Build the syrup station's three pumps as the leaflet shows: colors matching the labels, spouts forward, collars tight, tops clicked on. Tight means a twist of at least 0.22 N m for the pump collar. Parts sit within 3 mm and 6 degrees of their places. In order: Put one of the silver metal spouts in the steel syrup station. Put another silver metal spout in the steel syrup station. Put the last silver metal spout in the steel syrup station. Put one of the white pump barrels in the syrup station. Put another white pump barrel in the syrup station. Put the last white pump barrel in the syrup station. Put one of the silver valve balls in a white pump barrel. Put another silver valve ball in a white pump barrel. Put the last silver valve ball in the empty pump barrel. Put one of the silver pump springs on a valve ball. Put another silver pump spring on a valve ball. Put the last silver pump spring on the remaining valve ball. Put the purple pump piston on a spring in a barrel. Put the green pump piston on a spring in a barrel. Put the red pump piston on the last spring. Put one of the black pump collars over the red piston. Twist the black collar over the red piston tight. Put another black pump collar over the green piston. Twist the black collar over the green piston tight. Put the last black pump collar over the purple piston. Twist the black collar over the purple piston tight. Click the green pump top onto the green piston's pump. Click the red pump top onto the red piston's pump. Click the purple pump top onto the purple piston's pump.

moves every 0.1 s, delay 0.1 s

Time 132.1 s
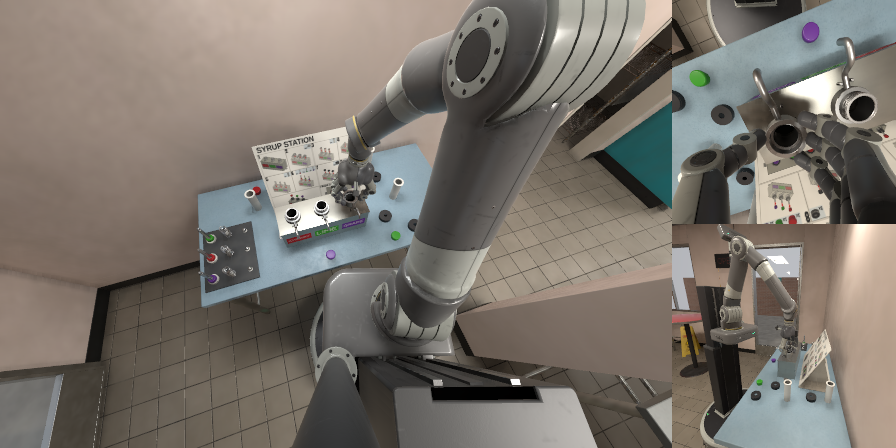C563 R514672362495600499401496512051t500465675i530526677m500539679r470526676e540529300 E500563

R500505500
R500505500
R500505500
R501505500
R501505500
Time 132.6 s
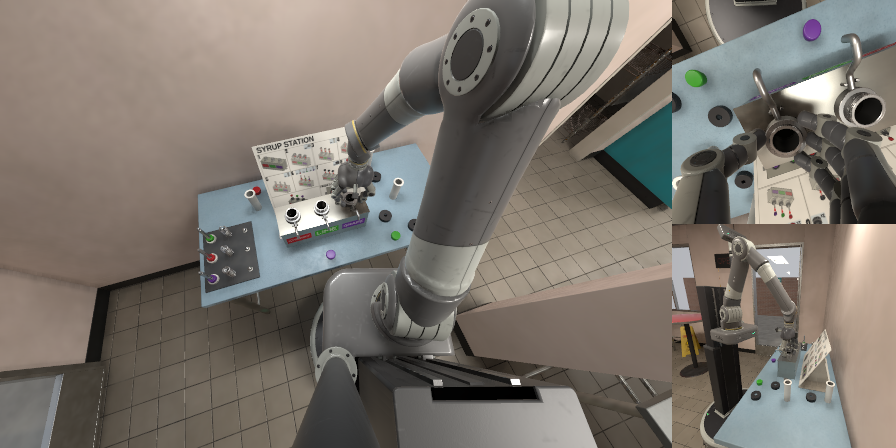C563 R514675362495600499401496512051t500465675i530526677m500539679r470526676e540530303 E500563

R500505500
R500505500
R500505500
R500504499
hold
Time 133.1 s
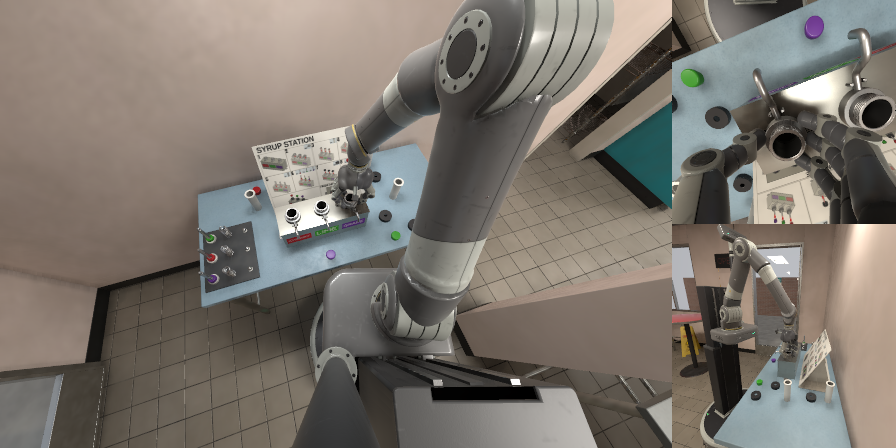C563 R514678362495600499401496512051t500465675i530526677m500539679r470526676e540532305 E500563

R500500500
hold
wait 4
R500499500t500507499m500489498r500500501
Rt500501500i500499500m500499500r500500501
Rt500499500i500502500m500501500r500501500
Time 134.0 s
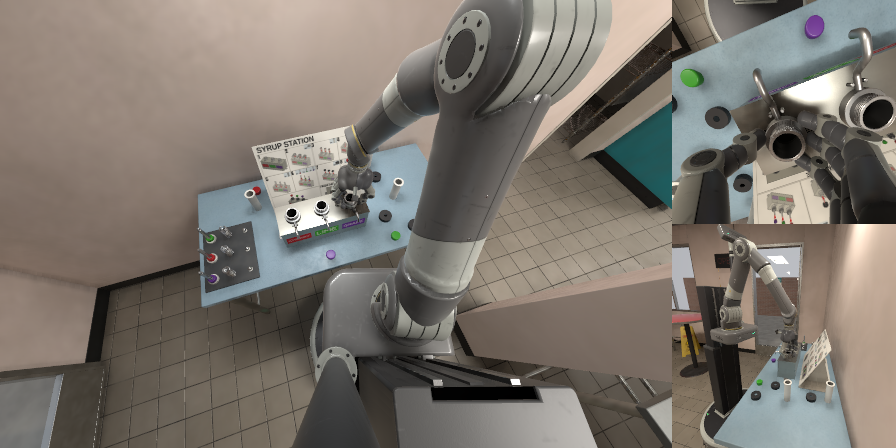C563 R514678362495600499401496512051t500465676i530526677m500539679r470526676e540531305 E500563

Rt500498499i500503500m500503500r500503499
Rt500497500i500504500m500503500r500504500
Rt500493500i500511501m500506500r500511501
Rt500490500i500515501m500507499r500514501
Rt500492500m500503499r500513501
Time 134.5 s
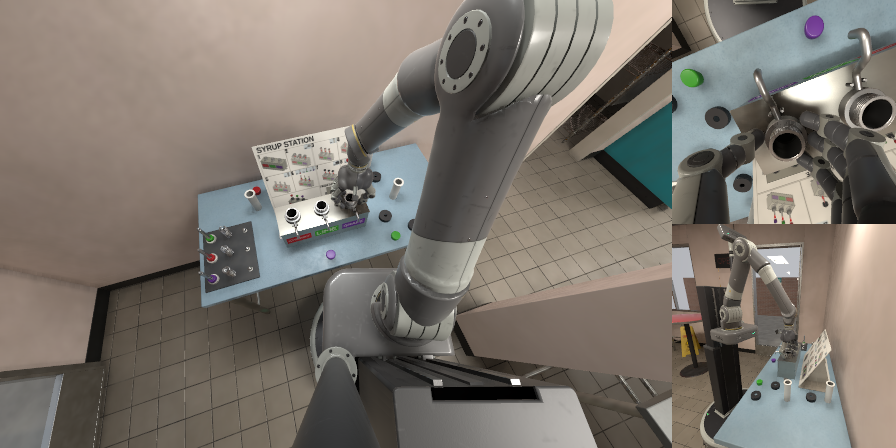C563 R514678362495600499401495512059t500461676i530530677m500543679r470531677e540531305 E500563

Ri500508500m500499499
Rt500498500i500504500
R500498500r500502500
R500493500e500493500
R500485500e500485501
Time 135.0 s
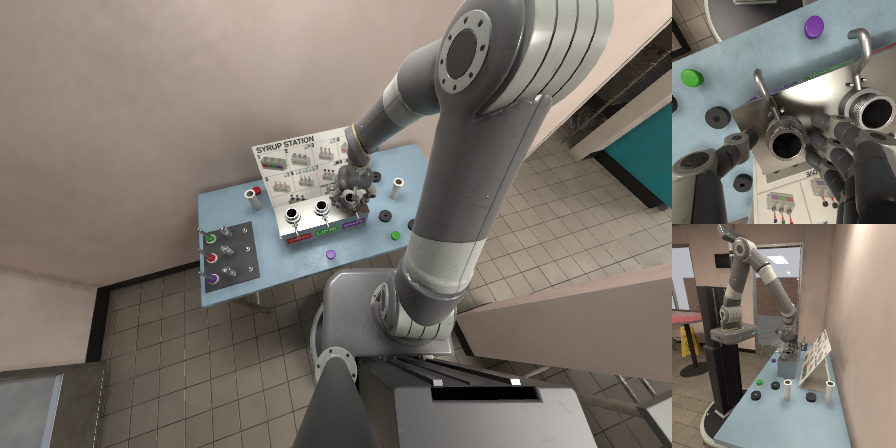C563 R514678362495600499401496512068t500454676i530544678m500545678r470543678e540531305 E500563

R500479500e500479500
R500475499e500477497
R500474499e500477496
R500478500e500479499
R500480501e500480501
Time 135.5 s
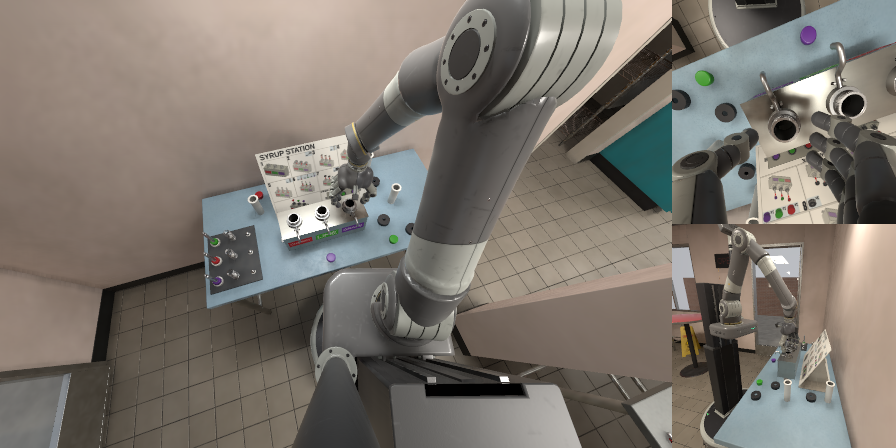C563 R514676362495600499401495512068t500454676i530544678m500545678r470544678e540531304 E500563

R501480500e500480501
R501479499e500480500
R500481500e500481501
R500487500e500483505
R500494500e500490506
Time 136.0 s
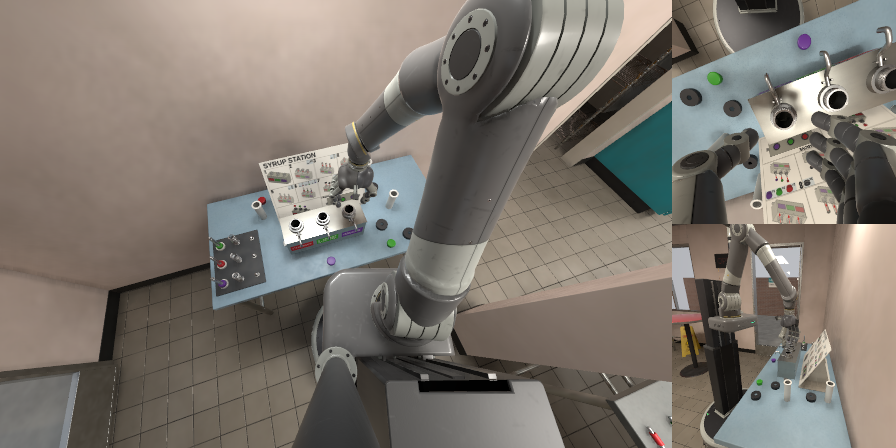C563 R514676362495600499401495512068t500454676i530544678m500545678r470544678e540531304 E500563

hold
hold
hold
hold
Ri500501501r500501500
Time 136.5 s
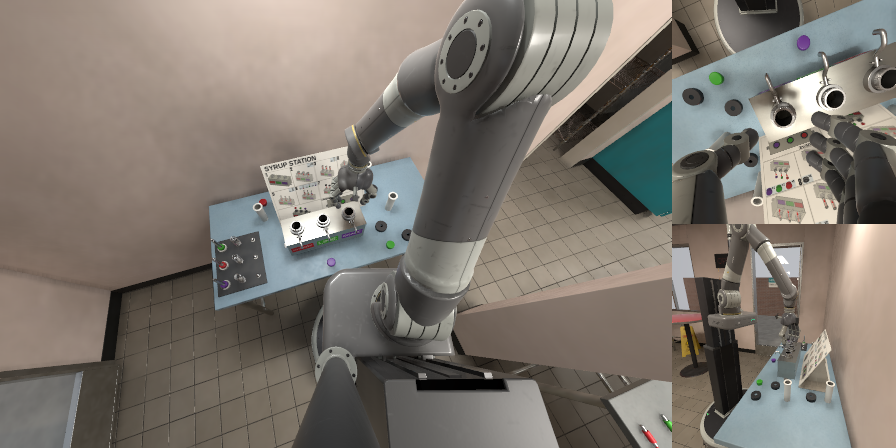C563 R515678362495600499401496512068t500454676i530544678m500545678r470544678e540531305 E500563

Rt500494502i500510502m500505501r500510502
Rt500481505i500531502m500519504r500531502
Rt500466503i500559492m500532502r500559492
Rt500463500i500565481m500533500r500565481
Rt500470497i500543483m500528497r500543483
Rt500483496i500521488m500517497r500521488
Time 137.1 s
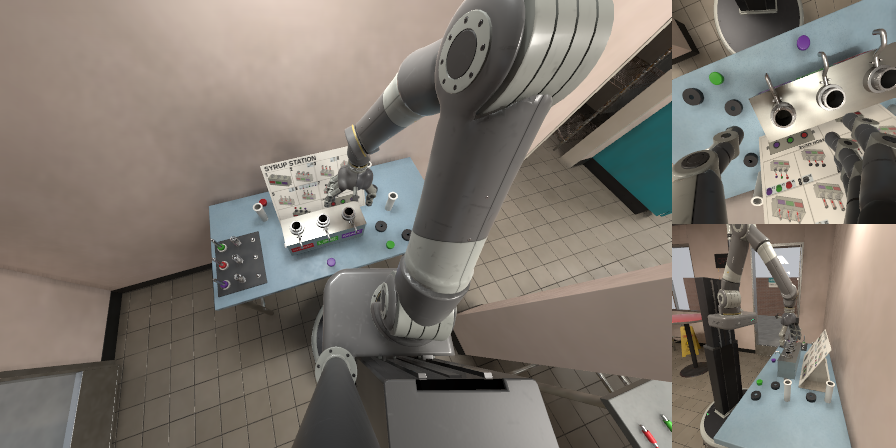C563 R514678362495600499401496512125t500426680i530597674m500574681r470597674e540531305 E500563

Rt500491497i500511492r500511492
Ri500509493r500508494
R499500500t500500499m500498500r500507495
R494501501t500511500m500489500
R487502502t500511500m500489500
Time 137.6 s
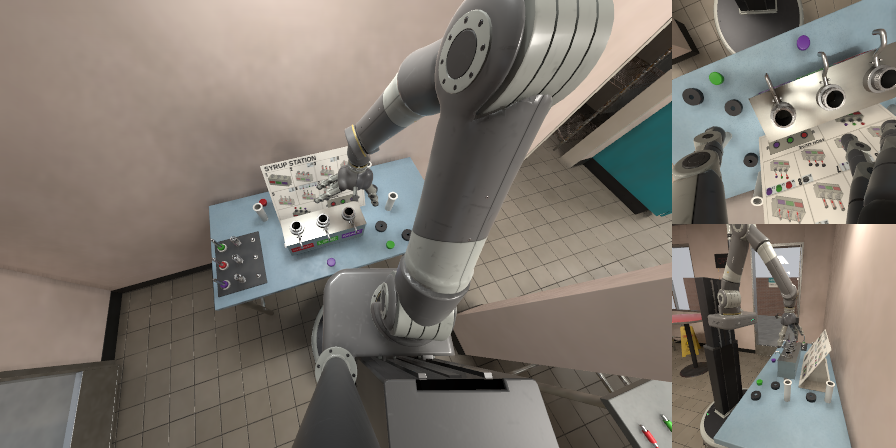C563 R514678362495600499401495512152t500408676i530623658m500590678r470623658e540531305 E500563

R473505503t500510499m500490499
R459507505t500508499m500490499
R448510506t500507499m500489499
R442511507t500506500m500489500
R439511507501500500500t500507500m500488500
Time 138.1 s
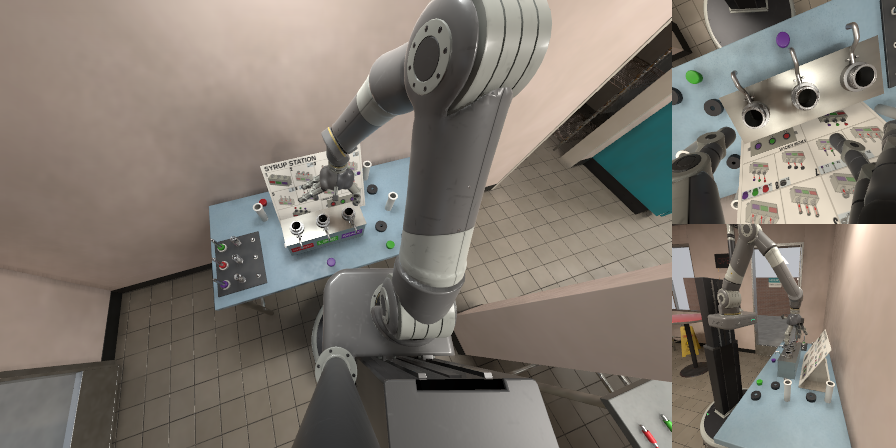C563 R497681364496600498401496512125t500423676i530624657m500571678r470623659e532535312 E500563

R439511507t500507500m500487500
R439511507501501500500t500508500m500488500
R439511508t500508499m500488500
R439511507t500509499m500488500
R440512507501500500500t500509500m500488500
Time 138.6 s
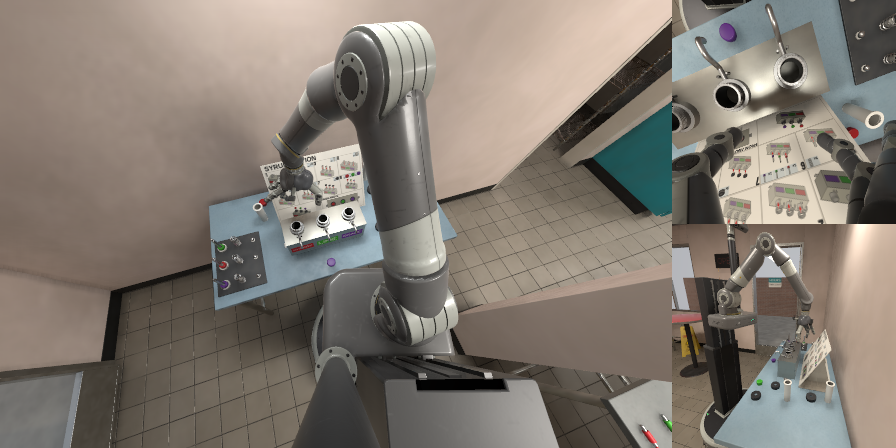C563 R463688368497600499401497513098t500433676i530624657m500554678r470623659e513546321 E500563

R440513507t500509500m500488500
R440514507t500510500m500495500
R444515507501501501500t500510500m500495500
R449516507t500510500
R459517506t500512500
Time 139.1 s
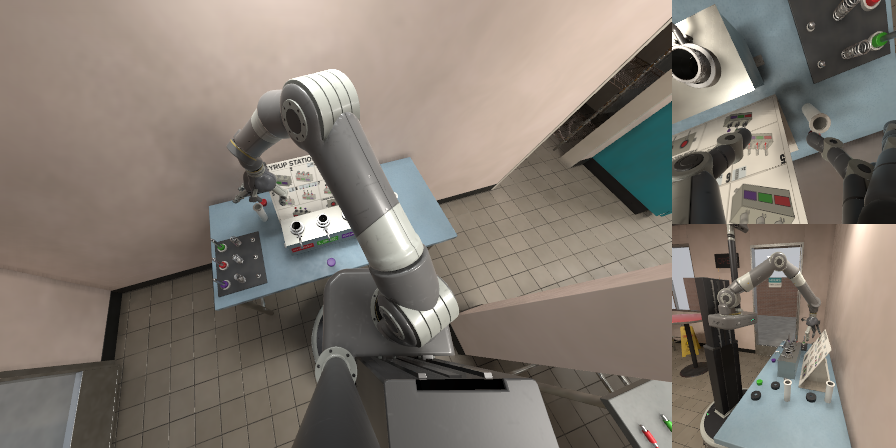C563 R430695372498600499401498514072t500445676i530624657m500541678r470623659e492564327 E500563

R469516504501500501500t500507500m500499500
R482513503t500503500i500499501m500493499r500501499
R492510502t500502500i500501500m500499500r500502498
R498506502t500503500m500496500
Rt500510499i500496503m500490498r500499500
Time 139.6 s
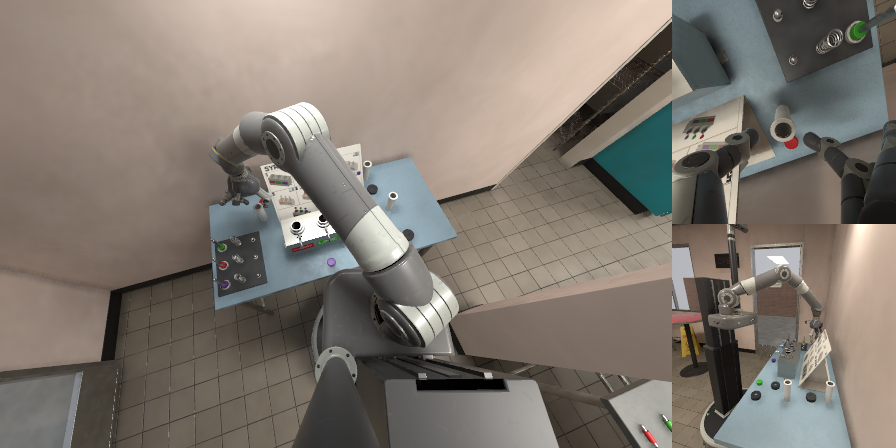C563 R414704374498600500401498514058t500454676i530624657m500536678r470622659e482577328 E500563

Rt500501500i500499500m500502500r500503497
Rt500502500i500502498r500505496
Ri500503497r500505496
Ri500503497r500505496
R501503500i500505496r500501499
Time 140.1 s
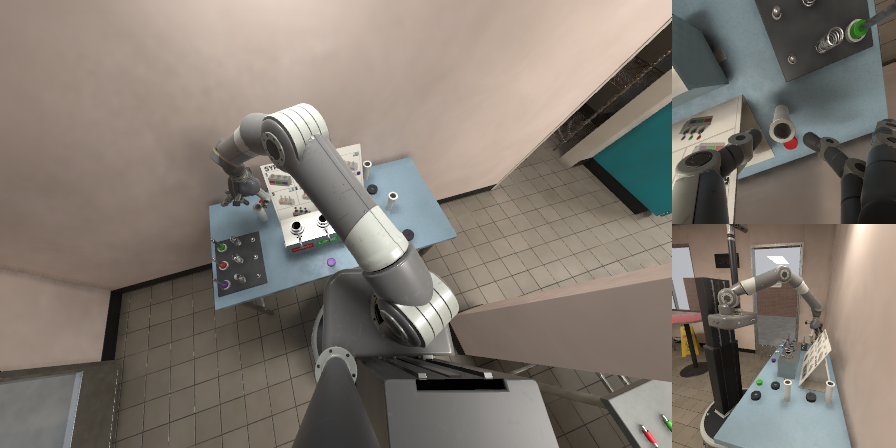C563 R414704375497600500401497514055t500459676i530620661m500537678r470623658e482577328 E500563

R501509501i500503497
R501514502i500506494r500501499
R501514501
R501511500t500505500m500496500r500502498
R500505500501500500500
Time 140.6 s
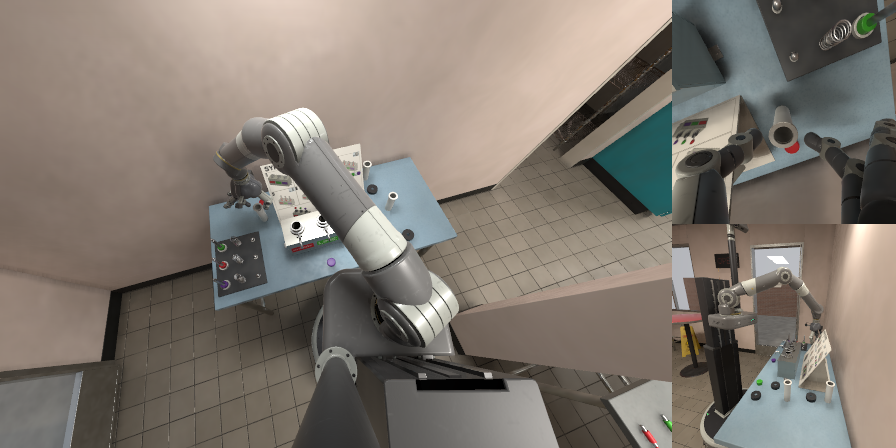C563 R415709375497600500401497514055t500459676i530619662m500538678r470623658e481580329 E500563

R500502500t500505500m500496500
Rt500505500m500496500
Rt500505500m500496500
Rt500505500m500496500
Rt500505500m500496500
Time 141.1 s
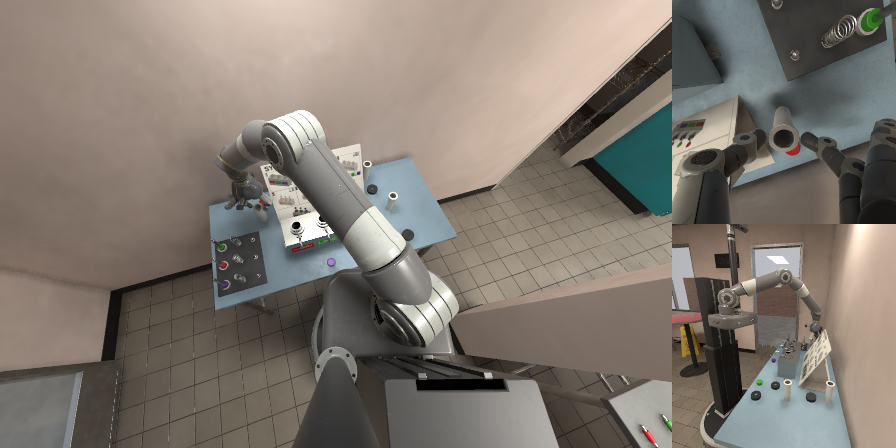C563 R415711375497600501401497514044t500465676i530619662m500532678r470622659e480581330 E500563

Rt500505500m500496500
Rt500501500m500499500
Rt500507498i500504496m500489497r500501499
Rt500514495i500501500m500477492r500497502
Rt500521492i500497503m500468487r500493505
Rt500520493i500494505m500470488r500492506
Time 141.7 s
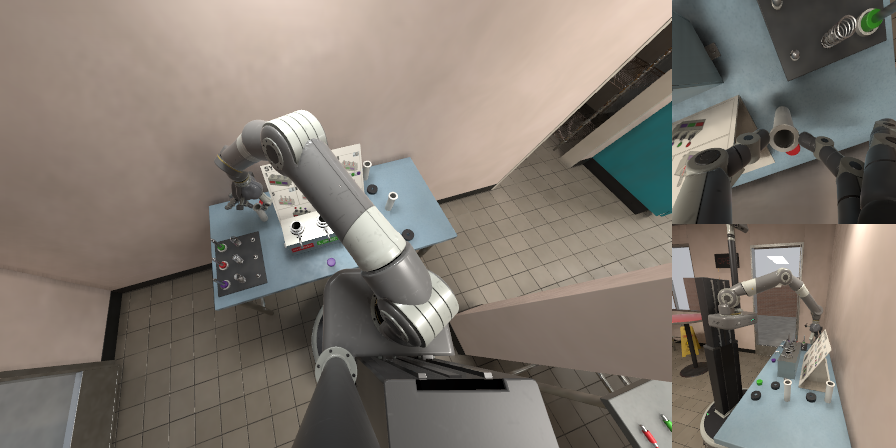C563 R415711375497600501401497514036t500469676i530618663m500529677r470621661e480581329 E500563

R500497500t500521493i500492506m500469488r500494504
R500491500i500493505r500498502
R502481498t500520493i500495503
R507469496500500501500i500499501r500502499
R515460492500500502500
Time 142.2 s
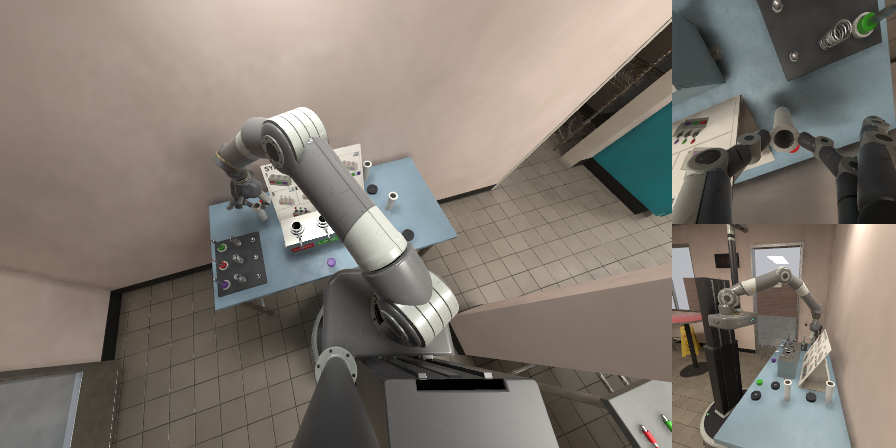C563 R415707375497600501401497514034t500471675i530607671m500528677r470608670e482578328 E500563

R525456486500500502500
R533457481500500503500
R539461477500499503500
R543464476500499503500
R545467475499499504500
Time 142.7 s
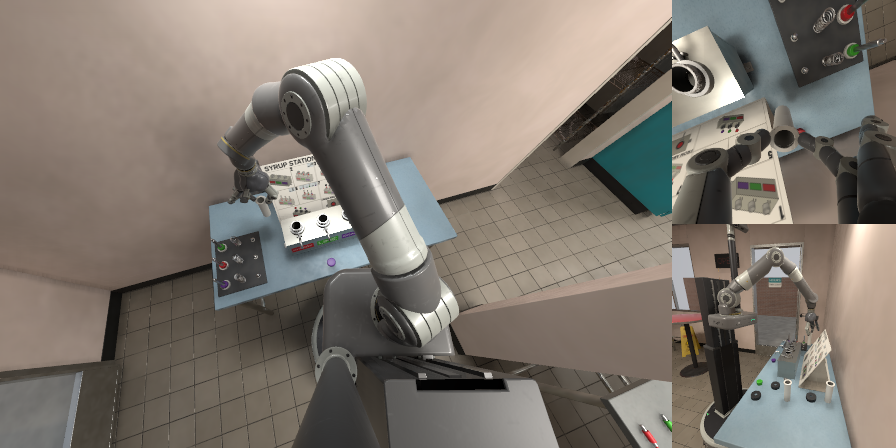C563 R429684366492600502401491513034t500471675i530607671m500528677r470607671e498553320 E500563

R546470474499500504500
R546473474499500503500
R543476474499499502500
R539481477499499502500
R533490481
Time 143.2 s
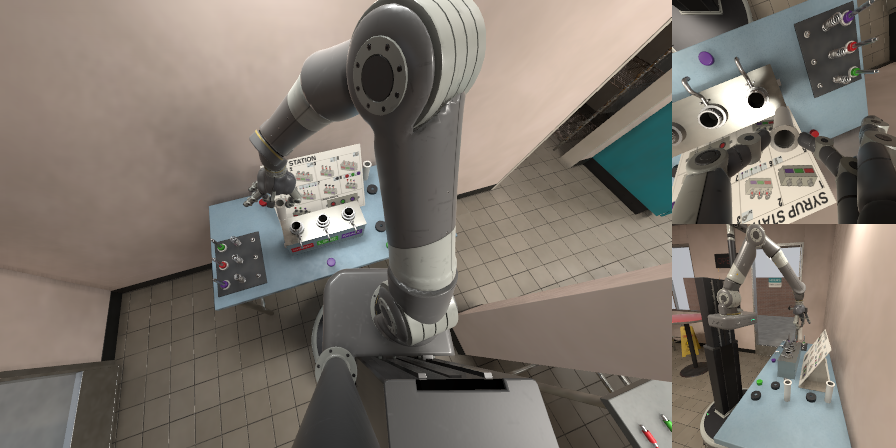C563 R453668352484599503402484512034t500471675i530607671m500528677r470607671e520533304 E500563

R525500486499500501500
R516507491
R507510496
R502508500
R500504500
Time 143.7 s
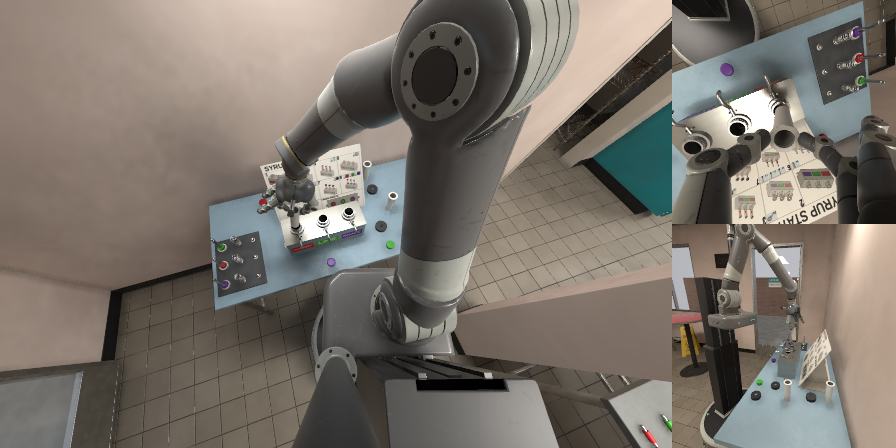C563 R465668345482598503402481512034t500471675i530607671m500528677r470607671e527528296 E500563

hold
hold
hold
R500501500
R501503500
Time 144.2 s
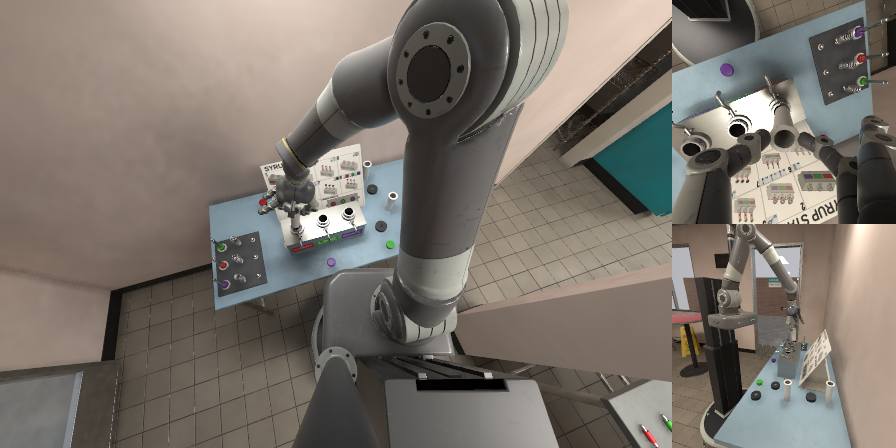C563 R465669345482598502402482512034t500471675i530607671m500528677r470607671e527529297 E500563

R502505501501500501500
R501505501
R501505500500500501500
R500504500500500500500
R499502500500500498500
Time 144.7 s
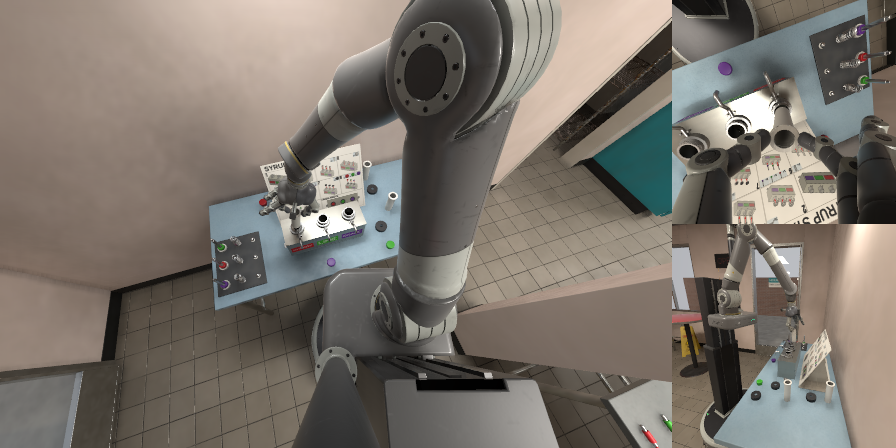C563 R466672346481598503403481512034t500471675i530607671m500528677r470607671e527529299 E500563

R497501500500500497500
R495500500499500496500
R494500500499500494500
R494500501500500494500
R494500501500500494500
